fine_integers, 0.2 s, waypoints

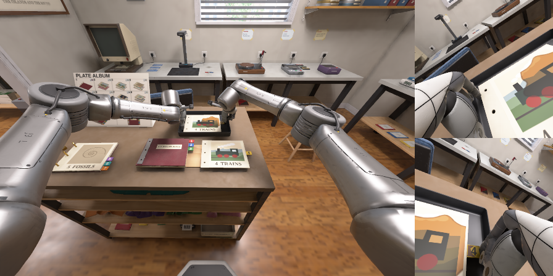R 815 -108 24, 1 6 -100, 91 -42 -2, 0, tips 22 48 87, 19 52 134, 7 47 80, -11 44 72. L 818 136 27, 2 -7 -100, -100 -4 -2, 62, tips 10 3 134, 14 -103 136, 7 -47 74, -11 -44 66. Base. Head 0 42. Camera 142 1 514, 74 0 -67, 0 -100 0
81534,-10828,2443,-26092,-16632,-662,0,2249,4767,8682,1852,5156,13446,684,4696,8046,-1068,4359,7158,81767,13631,2651,22394,-21509,994,6174,976,321,13416,1387,-10252,13593,650,-4694,7409,-1061,-4435,6592,0,0,0,7,7317

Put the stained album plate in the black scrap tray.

81481,-10394,1921,-25999,-16696,-724,0,2206,4751,8736,1968,4280,13113,629,4685,7980,-1074,4347,7161,81715,13137,2136,22380,-21482,1060,4645,968,-112,13487,1656,-10112,13639,648,-4694,7441,-1063,-4437,6583,-3,-21,-1,35,7329
